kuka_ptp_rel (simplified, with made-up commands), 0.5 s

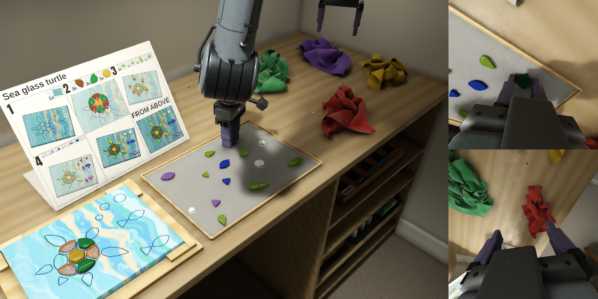R joints -50 -1 4 142 49 -93 17, 130 -320 255, 0 0 -100, -94 -34 0, 94. L joints -1 17 -52 83 -25 -67 87, 239 66 21, 0 0 -100, 18 -98 0, 36. Torso joints 760. Base. Camera -329 829 708, 49 -63 -61, -79 -61 -1

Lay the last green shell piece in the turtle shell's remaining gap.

L: PTP_REL {A1 0.12, A2 0.49, A3 0.15, A4 1.43, A5 -2.13, A6 -0.84, A7 2.07}
L: GRIP(9.4)
